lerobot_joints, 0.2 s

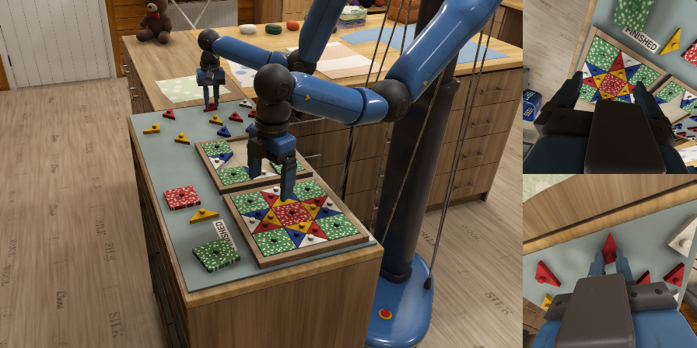R joints 55 12 93 0 -104 60, 326 -566 914, 0 -1 -100, -91 42 0, 23. L joints -10 39 76 0 -114 10, 632 118 1052, 0 0 -100, 0 -100 0, 94. Torso joints 776. Base. Camera 1186 752 1610, -54 -65 -54, -77 63 2
{"right_j1.pos": 54.8, "right_j2.pos": 11.8, "right_j3.pos": 92.9, "right_j4.pos": -0.2, "right_j5.pos": -104.4, "right_j6.pos": 60.2, "right_grip.pos": 25, "left_j1.pos": -10.1, "left_j2.pos": 38.6, "left_j3.pos": 75.5, "left_j4.pos": -0.1, "left_j5.pos": -114.1, "left_j6.pos": 10.0, "left_grip.pos": 100, "t1.pos": 776.1, "forward.pos": 0.0, "left.pos": 0.0, "turn_left.pos": 0.0}

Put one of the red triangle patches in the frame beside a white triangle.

{"right_j1.pos": 54.9, "right_j2.pos": 11.7, "right_j3.pos": 93.2, "right_j4.pos": -0.2, "right_j5.pos": -104.6, "right_j6.pos": 60.2, "right_grip.pos": 0, "left_j1.pos": -10.1, "left_j2.pos": 38.6, "left_j3.pos": 75.5, "left_j4.pos": -0.1, "left_j5.pos": -114.1, "left_j6.pos": 10.0, "left_grip.pos": 100, "t1.pos": 776.1, "forward.pos": 0.1, "left.pos": 0.0, "turn_left.pos": 0.0}
